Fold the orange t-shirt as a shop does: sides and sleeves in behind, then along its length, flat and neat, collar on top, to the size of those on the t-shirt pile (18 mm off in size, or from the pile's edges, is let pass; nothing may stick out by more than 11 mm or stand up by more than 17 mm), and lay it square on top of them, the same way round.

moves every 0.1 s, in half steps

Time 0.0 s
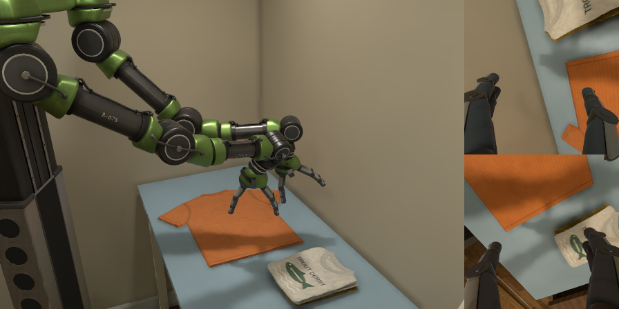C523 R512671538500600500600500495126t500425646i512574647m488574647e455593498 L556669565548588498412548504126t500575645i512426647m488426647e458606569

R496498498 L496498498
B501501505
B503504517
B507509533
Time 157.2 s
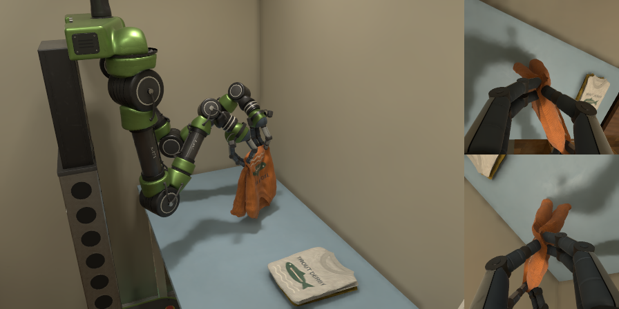C523 R508650587525597508404523518002t500491641i512509645m488511645e435659542 L528650620523596487555476420000t500507641i512492644m488491644e433649640

B485452500
B484447500
R497500497 B482443500
B480439500
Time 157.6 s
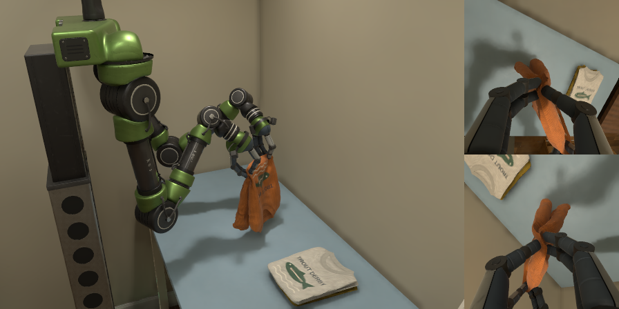C523 R509650567525597508404523518002t500491641i512509645m488511645e436659519 L528650600523596486555475420000t500507641i512492644m488491644e435649618

B480436500
B479433500
B478431500
B478430500
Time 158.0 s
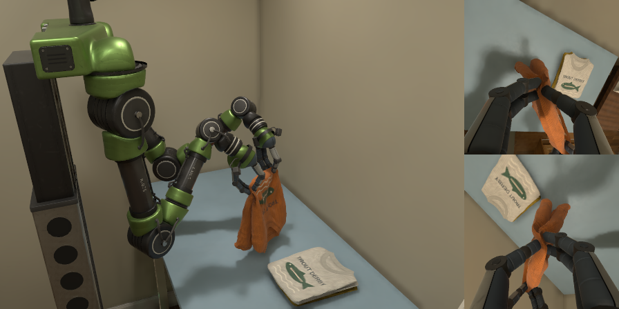C523 R510650533525597508404523518002t500491641i512509645m488511645e437659489 L530650566523596487555476420000t500507641i512492644m488491644e436649588

B478429499
B477429499
B477429500
B478430500
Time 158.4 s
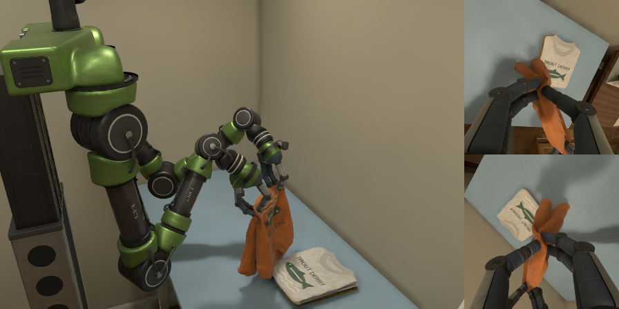C523 R512650501525597508404523518002t500491641i512509645m488511645e439659457 L532650534523596487555476420000t500507641i512492644m488491644e437649556

B479432500
B480434500
B480437500
B481440500
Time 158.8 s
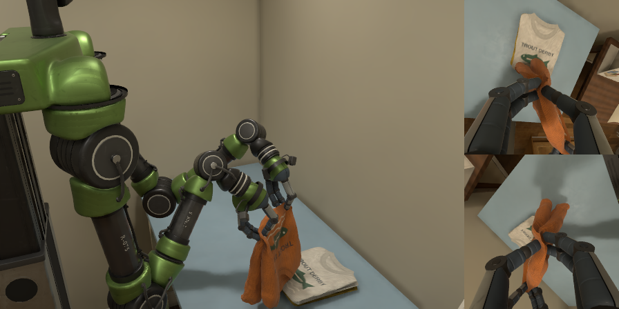C523 R513650472525597508404523518002t500491641i512509645m488511645e440659428 L533650505523596487555476420000t500507641i512492644m488491644e439649527

B482445500
B484449500
B486454500
B487459500
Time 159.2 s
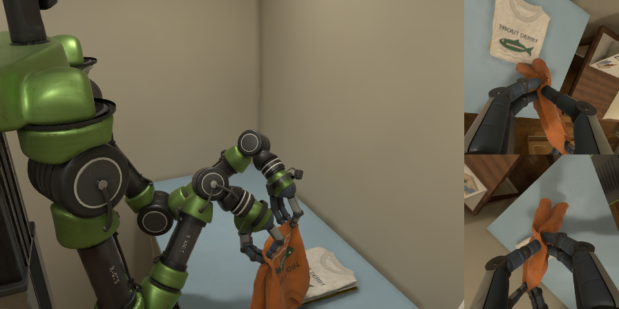C523 R514650449525597508404523518002t500491641i512509645m488511645e441659405 L534650483523596487555476420000t500507641i512492644m488491644e440649504

B489464500
B491470500
B493477500
B494484500
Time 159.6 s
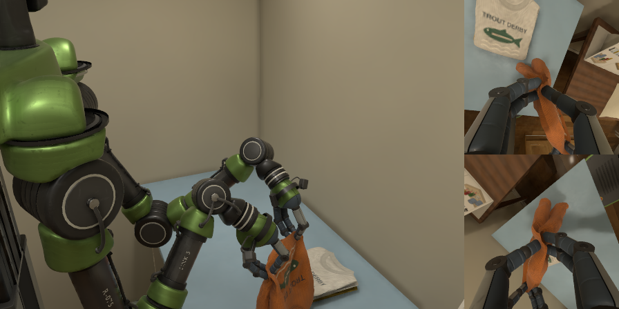C523 R515650437525597508404523518002t500491641i512509645m488511645e442659391 L535650470523596487555476420000t500507641i512492644m488491644e441649490

B496490500
hold
hold
hold
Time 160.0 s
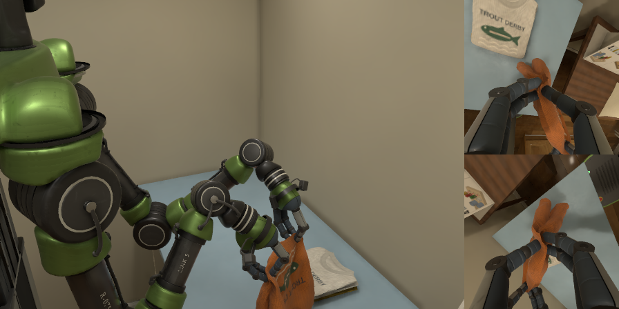C523 R515650435525597508404523518002t500491641i512509645m488511645e442659388 L535650469523596487555476420000t500507641i512492644m488491644e441649487

hold
hold
hold
hold
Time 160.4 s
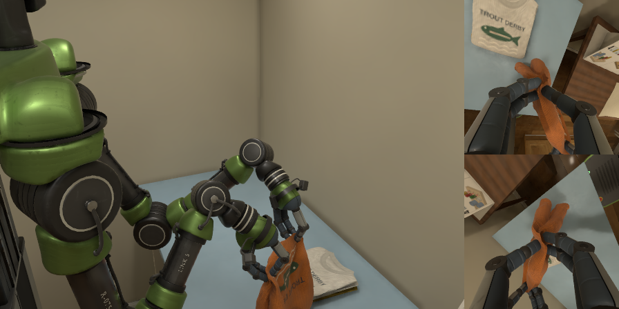C523 R515650436525597508404523518002t500491641i512509645m488511645e442659388 L535650469523596487555476420000t500507641i512492644m488491644e441649487

hold
hold
hold
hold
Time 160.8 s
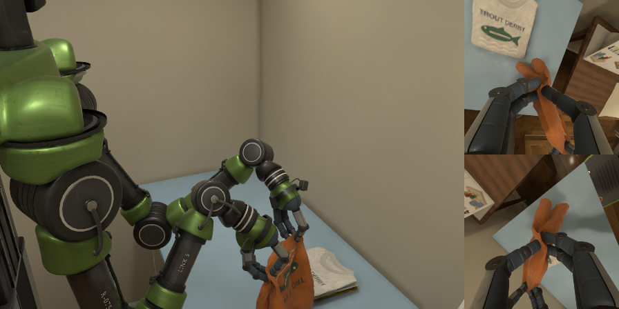C523 R515650436525597508404523518002t500491641i512509645m488511645e442659388 L535650469523596487555476420000t500507641i512492644m488491644e441649487

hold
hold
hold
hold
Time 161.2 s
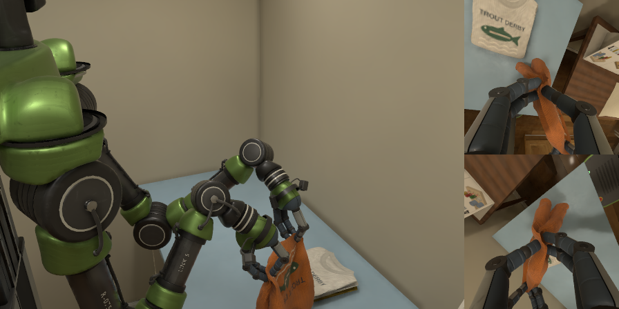C523 R515650436525597508404523518002t500491641i512509645m488511645e442659388 L535650469523596487555476420000t500507641i512492644m488491644e441649487

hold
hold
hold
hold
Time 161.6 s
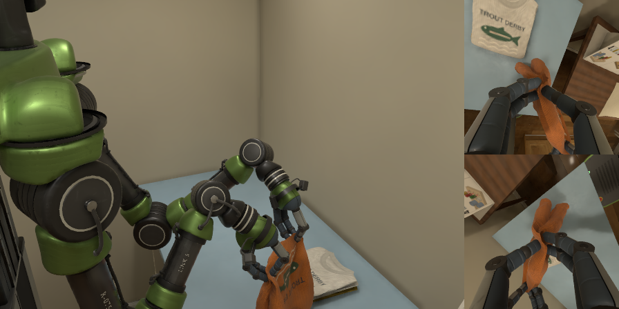C523 R515650436525597508404523518002t500491641i512509645m488511645e442659388 L535650469523596487555476420000t500507641i512492644m488491644e441649487

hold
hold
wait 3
R499498502 L498498504
R502498505 L500496509500498500500
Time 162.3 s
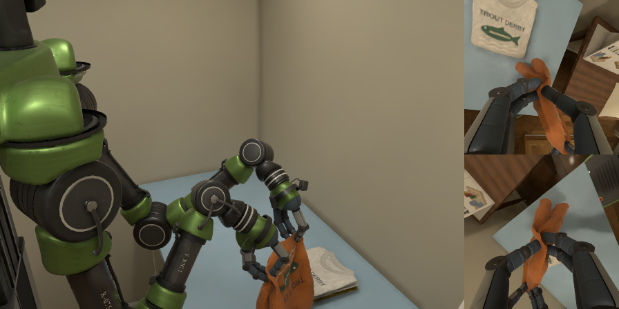C523 R515650436525597508404523518002t500491641i512509645m488511645e442659388 L535650469523596487555476420000t500507641i512492644m488491644e441649487

R510498511501498498500 L503496517498496499500
R518498519499496497500 L507496528497492497500
R527498528499494497500 L511496538497490497500
R533496537500494496500 L513496548497488497500
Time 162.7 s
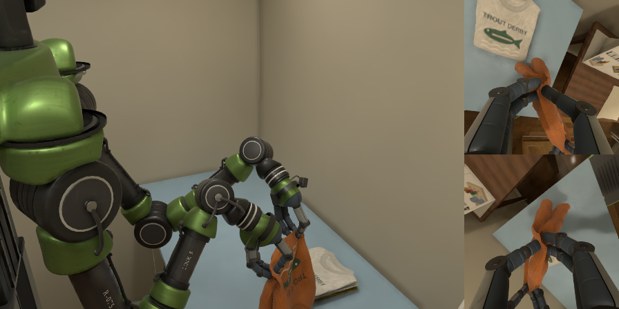C523 R518650439525596508404524516002t500491641i512509645m488511645e444659391 L536650473525596486557474422000t500507641i512492644m488491644e441649489

R541496545500492496500 L516496556495486496500
R549494551501492494500 L519496564494484495500
R556494559501490494500 L524494573494480493500i500516493
R564494567501490494500 L527494581494478493500
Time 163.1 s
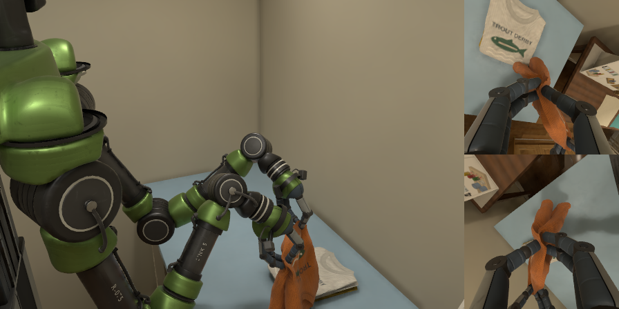C523 R526649447528596509404526512002t500491641i512509645m488511645e450658397 L540649483529595486563470429000t500507641i512492644m488491644e441649492

R569494574499488493500 L530494587493476492500
R575496576500488491500 L532496588493476492500t500482490m500516492
R577496577500488491500 L535496587491476491500
R577496577500488491500 L534498584493476492500i500516492
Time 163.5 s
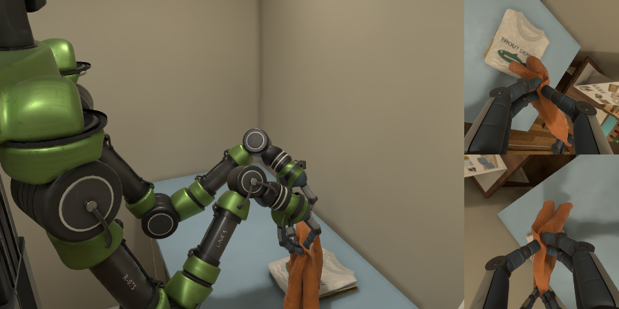C523 R539649460531595510405530505002t500491641i512509645m488511645e458654405 L546649498534593486571464439000t500507641i512492645m488492644e443647497

R577496576500488491500 L536498580493476492500
R576496573500488491500 L535496576493476492500
R575498570500488491500 L538498570491478491500
R575498568500488491500 L540498567491478491500
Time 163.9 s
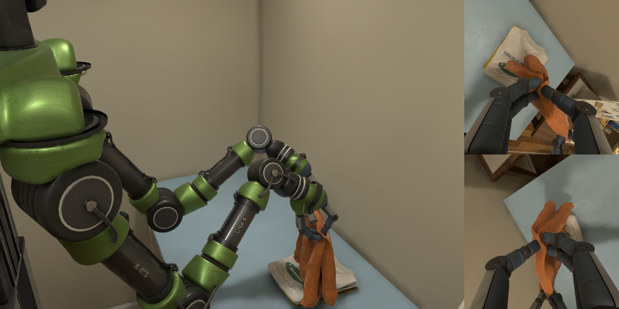C523 R553648472534593512406534499002t500491641i512509645m488511645e466649413 L553648512540590486577458452000t500507641i512492644m488492644e445645502

R573500567500488491500 L540500565493478492500
R574500565500488491500 L539500562492478494500
R572502564500488491500 L540502561492480494500
R571502561500490491500 L541502559492480494500
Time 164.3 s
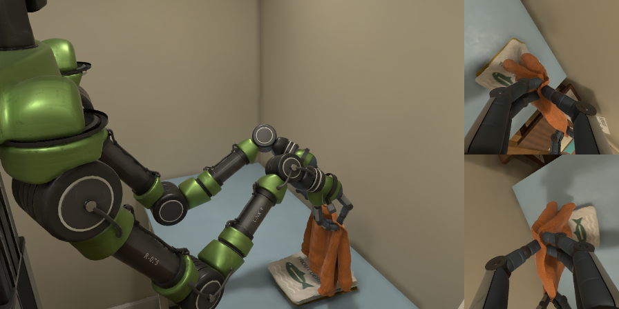C523 R564649482537592513408538493002t500491641i512509645m488511645e474643420 L559649521545588486580454463000t500507641i512492644m488492644e448643506

R569504561500490491500 L540504556492482494500
R570506559500490491500 L541504554493482492500
R567506555500490491500 L539506549493482492500
R562506551499490493500 L539506544492484494500
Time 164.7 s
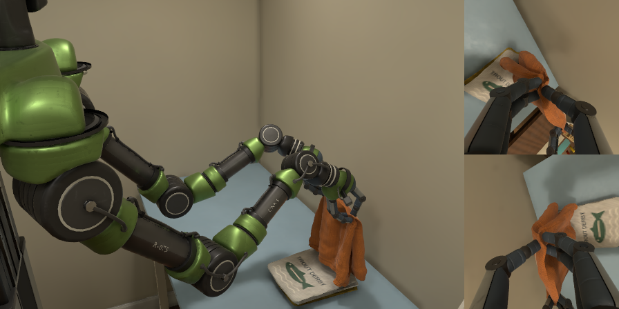C523 R578650494540590514410542486002t500491641i512509645m488511645e481635426 L568650532550586487582449475000t500507641i512492644m488492644e451639510

R555506543499492493500 L535506538494486495500
R549506536499492493500 L533504533494488495500
R541506530 L528506526495488496500
R536504523500494496500 L523502522497490497500
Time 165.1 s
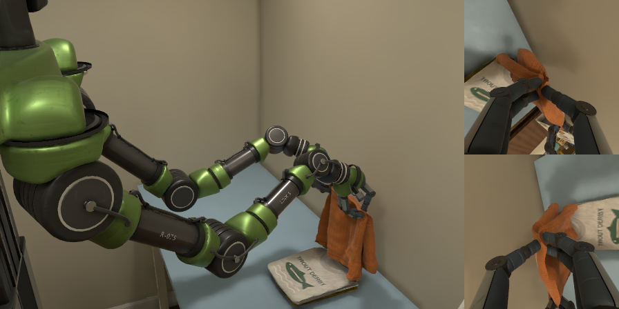C523 R587651502543589515413545482002t500491641i512509645m488511645e487627431 L574651539553584487582446484000t500507641i512492644m488492644e454636512

R527502517500496496500 L517502515497492497500
R521502512 L515500511
R514500509 L510500507498496499500
R509498504501498498500 L506498505
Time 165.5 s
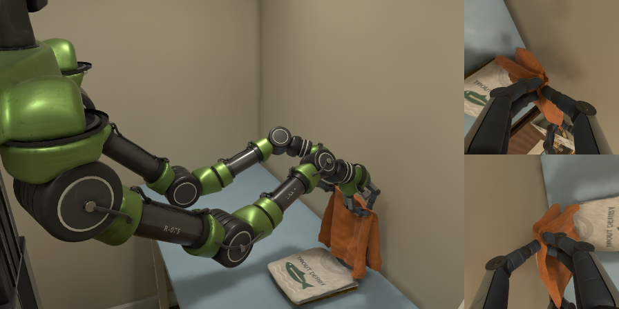C523 R592652505544589516414546480002t500491641i512509645m488511645e490623433 L578652541554583488582444488000t500507641i512492644m488492644e456634513

hold
R501498498
R499498497 L497498497501500498500
hold
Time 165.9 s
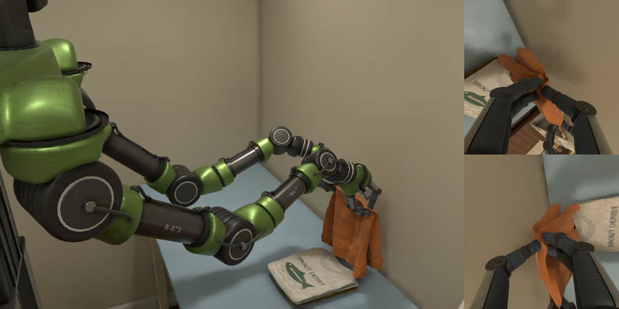C523 R593652505544588516414547480002t500491641i512509645m488511645e490622433 L578652542554583488582444488000t500507641i512492644m488492644e457633513

hold
hold
hold
hold
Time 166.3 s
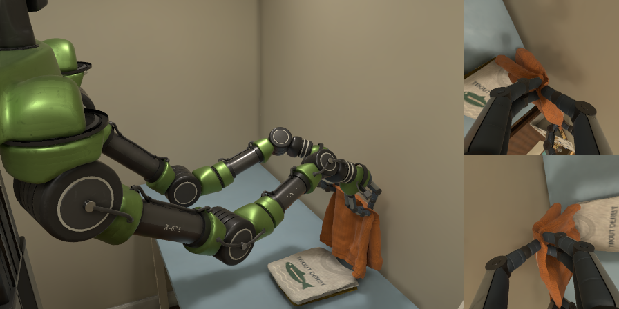C523 R593652505544588516414547480002t500491641i512509645m488511645e490622433 L578652542555583488582444488000t500507641i512492644m488492644e456634513

R499496493 L498496495
hold
hold
R498498495
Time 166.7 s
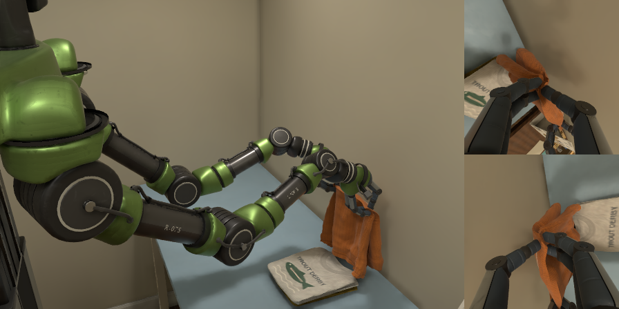C523 R593652505544588516414547480002t500491641i512509645m488511645e490623433 L578652541555583488582444488000t500507641i512492644m488492644e456634513

hold
hold
hold
hold
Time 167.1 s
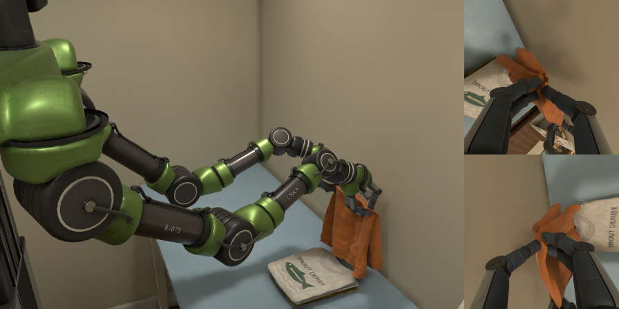C523 R593652505544588516414547480002t500491641i512509645m488511645e490623433 L578652541555583488582444488000t500507641i512492644m488492644e456634513

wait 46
R501498498 L500498500
R503500499 L502498501
R509502500 L507500503
R514504502 L513502506
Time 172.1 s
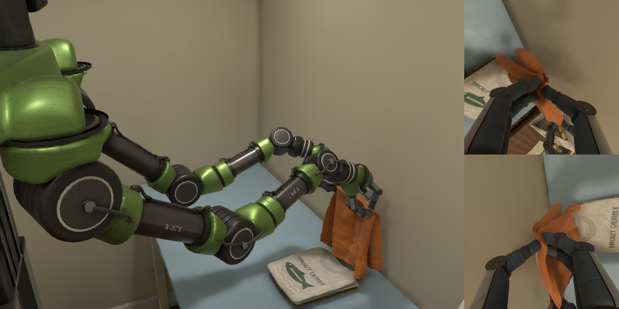C523 R594653505544588516414547479002t500491641i512509645m488511645e490622433 L579653542555583488582444488000t500507641i512492644m488492644e457633513

R518506504 L516506508
R519508507 L518508508
R515512505 L515512505499500502500
R512512503 L512514503
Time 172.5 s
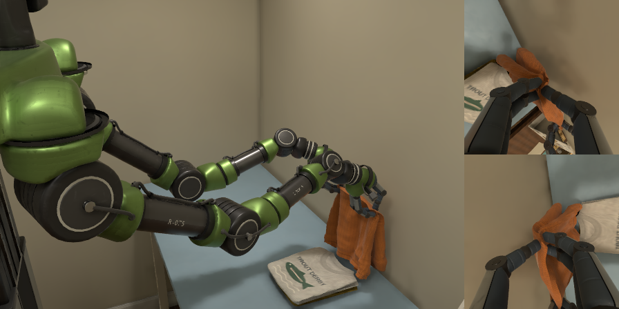C523 R597654507544588516414547480002t500491641i512509645m488511645e493618435 L582654543554583488582444488000t500507641i512492644m488492644e459630515

R504516500 L506514501
R499516497 L498516499
R490518493 L489518495
R483520490 L482518492
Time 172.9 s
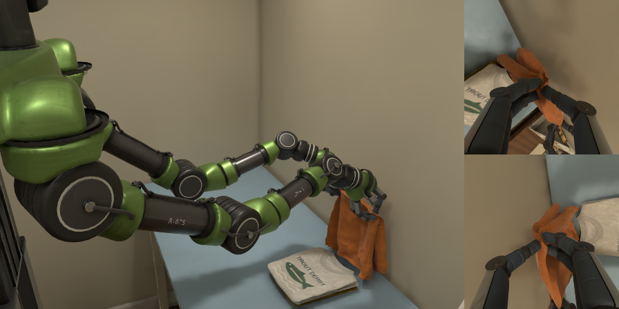C523 R597658507544588516414547479002t500491641i512509645m488511645e493617435 L582658543554583488583445488000t500507641i512492644m488492644e460630515

R475518486 L476518489
R472516485 L473514487
R466514484 L466514484501500498500
R462512482499500497500 L462510482
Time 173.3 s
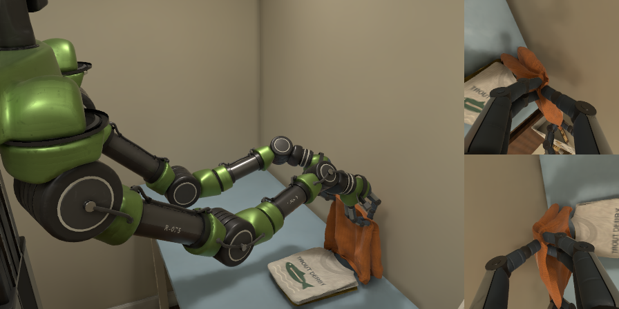C523 R592661505544588516414547480002t500491641i512509645m488511645e490623433 L578661542554583488582444488000t500507641i512492644m488492644e456634513

R458510481 L456510480499498497500
R456510480 L456508482499498497500
R457510478501500498500 L456510480
R459514479 L458512481501500498500
